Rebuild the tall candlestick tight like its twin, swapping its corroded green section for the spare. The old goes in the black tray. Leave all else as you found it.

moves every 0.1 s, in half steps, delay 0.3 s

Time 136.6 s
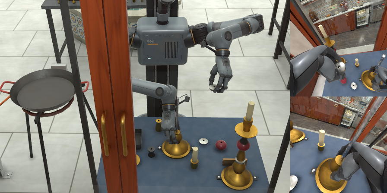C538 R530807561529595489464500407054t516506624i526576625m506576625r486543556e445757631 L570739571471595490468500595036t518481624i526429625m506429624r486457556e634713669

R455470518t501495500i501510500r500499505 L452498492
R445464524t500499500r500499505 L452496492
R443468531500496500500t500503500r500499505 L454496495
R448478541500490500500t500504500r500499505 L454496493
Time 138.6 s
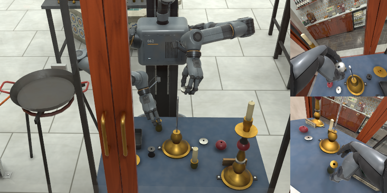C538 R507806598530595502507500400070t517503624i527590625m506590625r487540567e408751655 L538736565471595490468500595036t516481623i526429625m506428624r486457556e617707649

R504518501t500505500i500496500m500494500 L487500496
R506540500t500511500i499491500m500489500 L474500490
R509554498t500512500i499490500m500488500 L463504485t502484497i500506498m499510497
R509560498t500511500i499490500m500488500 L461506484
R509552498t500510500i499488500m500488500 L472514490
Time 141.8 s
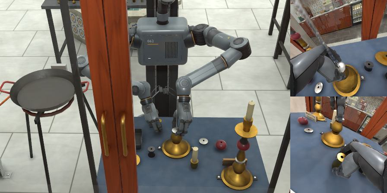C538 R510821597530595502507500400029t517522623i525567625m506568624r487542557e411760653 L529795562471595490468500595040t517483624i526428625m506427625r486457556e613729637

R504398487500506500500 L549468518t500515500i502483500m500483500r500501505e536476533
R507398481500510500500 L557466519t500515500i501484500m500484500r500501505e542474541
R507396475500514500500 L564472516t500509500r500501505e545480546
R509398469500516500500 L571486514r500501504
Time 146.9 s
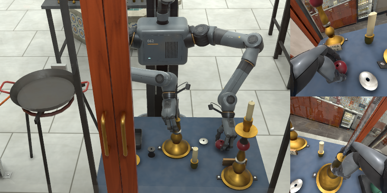C538 R530789562529595489464500407029t517521624i525566624m506567624r487542557e444745630 L585820561471595490468500595047t517488624i526424625m506424625r487458557e636736659

hold
Rt500508498i500498499m500497499 L501488498
R497504497t501500500i500499500m500499500 L500468500
R497502497t500499500i500501500m500501500 L496444499
R498498499t500499500i500502500m500502500 L492418500
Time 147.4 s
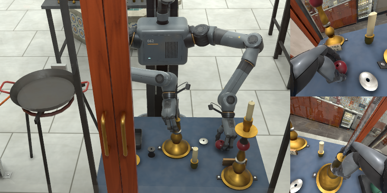C538 R530789562529595489464500407029t517521624i525566624m506567624r487542557e444745630 L585820561471595490468500595047t517488624i526424625m506424625r487458557e636736659

R498496499t500499500i500503500m500503500 L483400501
R498494499t500499500i500503500m500503500 L472396504
R491488504t499493500i501510500m500510500r500499503 L461396505e494460507
R476480510t499487499i501515500m500514500r500498506 L455400506e491462502
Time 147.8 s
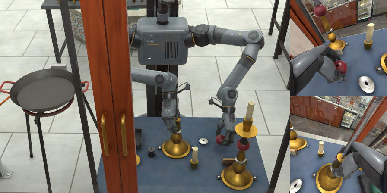C538 R530790562529595489464500407033t517518624i525567624m506568624r487542557e444745630 L584809561471595490468500595047t517488624i526424625m506424625r487458557e636731661

R460472517t500489499i501514500m500513500r500498506 L450400506e488466497
R448466522t500496500r500499506 L448402508e487470494
R440470520500498500500 L448400508e484468491
R434486512501492498500 L448402506e481468488
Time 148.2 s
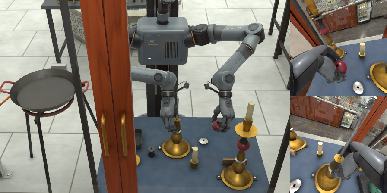C538 R528787562529595489464500407050t517511624i526578625m506578624r487541560e441744630 L577787562471595490468500595047t517488624i526424625m506424625r487458557e636723663

R438516497500484494500r500500501 L451402504
R448554477499476489500 L449402504
R456578464497470489500 L449402504
R457584461498468487500 L449404504
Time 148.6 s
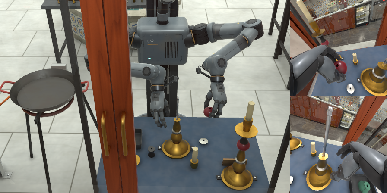C538 R515782566530595489466500406062t517507623i527586625m506585624r487540566e429742636 L565766563471595490468500595047t517488624i526424625m506424625r487458557e632716661

R459582461498470487500 L444414505e462464479
R461578464498472487500 L436430504
R467568470499476489500 L437452502
R478548477498482493500 L448474499
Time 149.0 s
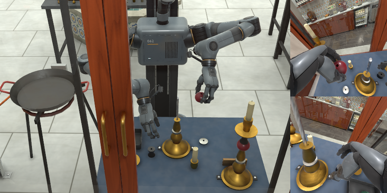C538 R505796560539592496487501401062t517507624i527586625m506585624r487540566e419751643 L554745564471595490468500595047t517487624i526424625m506424625r487458557e626710657

R488528484497490495500 L467486499
R497512495499496498500 L487494500
hold
hold
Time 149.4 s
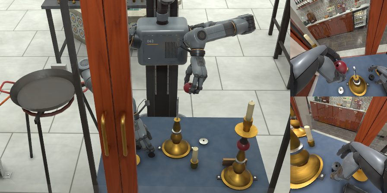C538 R498810554546589502505500400062t517507624i527586625m506585624r487540566e419760646 L541734564471595490468500595047t517487624i526424625m506424625r487458557e618705652

R500500500
hold
hold
L499498502t500483498i500508499r500499500
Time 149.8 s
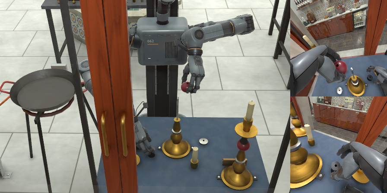C538 R498811553547588503506500400062t517507624i527586625m506585624r487540566e419762646 L540733565471595490468500595047t517487624i526424625m506424625r487458557e616704651

hold
hold
hold
L499498502
hold
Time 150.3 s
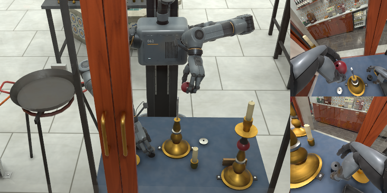C538 R498811553547588503506500400062t517507624i527586625m506585624r487540566e419762646 L540733565471595490468500595047t516487624i526424625m506424625r486457557e617704651

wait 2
R502518501t500506500i499494500m500495500 L487500496
R506536500t500512500i499488500m500489500 L471500492
R506542500t500512500i499488500m500488500 L458502488
R506536500t500511500i499488500m500489500 L456504487
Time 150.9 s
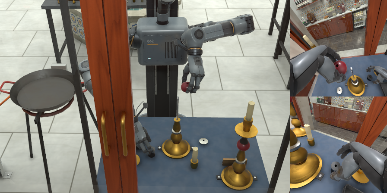C538 R498812553547588503506500400061t517507624i527585625m506585624r487540566e419762646 L539733565471595490468500595047t516487624i526424625m506424625r486457557e617704651

R502520501t500510500i499488500m500489500 L469512491
Rt500509500i499488500m500489500 L485518496e492500493
Rt500510500m500489500 L496522501t502483498m500509497
Rt500499500i500499500m500495500 L499522502
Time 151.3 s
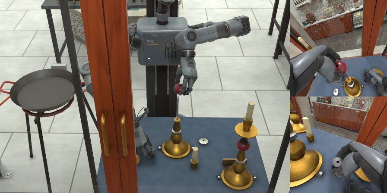C538 R499820553547588503506500400032t517521624i526570625m506571624r487540566e421765646 L531734562471595490468500595047t516487624i526424625m506424625r486457557e611704646

R500500500t501501499i500498499m500499500 L502532501
Rt501507498i499494498m500499499 L500544500
Rt501514497i499492498m500496498r500500497 L500566500
Rt502517495i499490497m500494497 L500580500e508520494
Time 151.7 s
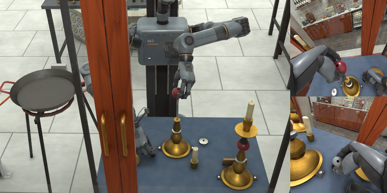C538 R499820553547588503506500400020t516525624i525564625m506561625r487540566e421766646 L530739562471595490468500595046t516487624i526424625m506424625r486457557e610704645

Rt502516496m500494497r500500497 L501590502
Ri499490497m500493497r500500497 L499590502
Rt502512497i499491498m500494498r500500497 L499580502
Rt502510498i499492498m500495498r500500497 L499560502
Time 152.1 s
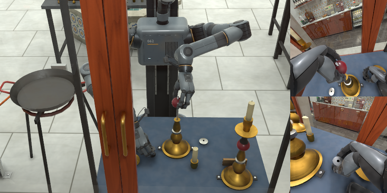C538 R499820553547588503506500400017t516528623i525563625m506561624r487540564e421766646 L530754561471595490468500595046t516487624i526424625m506425624r486457557e611709644

Rr500500497 L501540502
L501526502
Rm500496498r500501498 L499512502
L499504502
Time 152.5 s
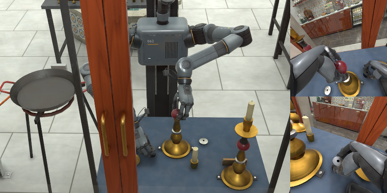C538 R499820553547588503506500400017t516528623i525563625m506560624r487540560e421766646 L530770562471595490468500595047t516487624i526424625m506424624r486457557e613715641

hold
Rr500501499
R500496500 Lt501488499i500506499m500507499
R500480500 L502502501t500496500i500502500m500502500
R499460502 L502498501t500501500i500499500m500499500
R501436502 Lt500501500i500499500m500499500e498492501
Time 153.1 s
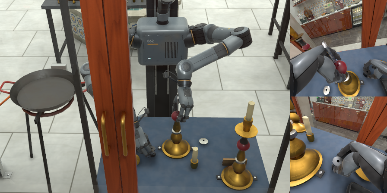C538 R499820553547588503506500400017t516528623i525563625m506560624r487541557e421766646 L530772562471595490468500595046t517487624i526424625m506424624r486457557e613716641

R503416503500504500500 L504494501t500502500i500498500m500498500
R508400507500508500500t502513497m500495498r500501499 L517484507t500502500i500498500m500498500
R509400511500510500500t502514496i499491497 L535472514t500505500i501493500m500493500r500501501
R514398515500512500500t502516496i499490497m500494497r500501500 L553464519t500509500i501488500m500488500r500501505
